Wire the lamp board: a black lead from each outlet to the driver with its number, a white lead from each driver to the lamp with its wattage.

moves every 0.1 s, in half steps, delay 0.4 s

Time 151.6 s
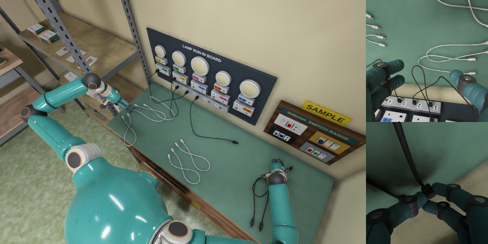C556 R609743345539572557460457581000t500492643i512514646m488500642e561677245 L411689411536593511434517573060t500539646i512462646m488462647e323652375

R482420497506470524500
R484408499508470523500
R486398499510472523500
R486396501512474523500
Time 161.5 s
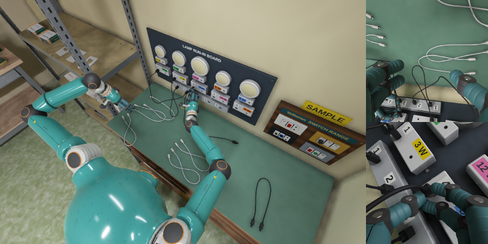C556 R495705447501493600554416493000t500491645i512513646m488499642e525694322 L411689411536593511434517573060t500539646i512462646m488462647e323652375

hold
R508500505
hold
hold
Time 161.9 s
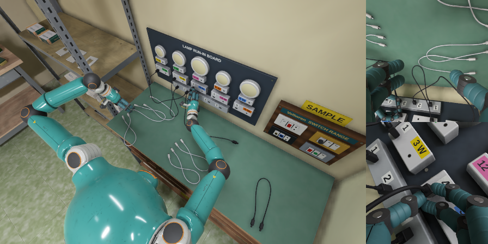C556 R496705448500492600554416494000t500491645i512512646m488499642e524694322 L410689411536593511434517573060t500539646i512462646m488462647e323652375

R508500507
R511500509
R513500509
R515500509
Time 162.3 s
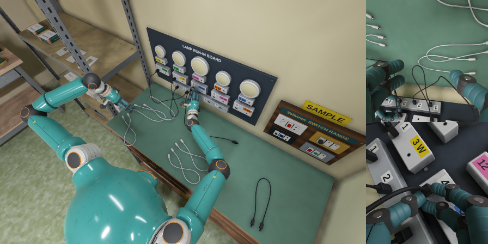C556 R497705449500492600554416494000t500491645i512512646m488499642e524694322 L411689411536593511434517573060t500539646i512462646m488462647e323652375

R517500511
R517500513
R519500513
R523500514
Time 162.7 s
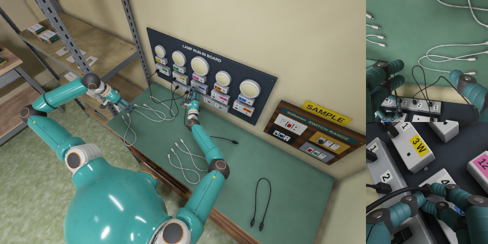C556 R497705449500492600554416494000t500491645i512512646m488499642e524695322 L410689411536593511434517573060t500539646i512462646m488462647e323652375

R521500513
hold
R519500511
hold
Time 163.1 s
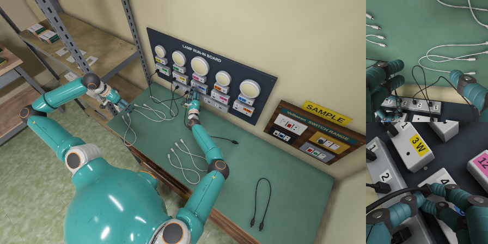C556 R498705450499492600554416494000t500491645i512512646m488499642e524695323 L410689411536593511434517573060t500539646i512462646m488462647e323652375

hold
R521500511
R523500512
Rt500520489i500482493
R521502511500504500500
R510502505
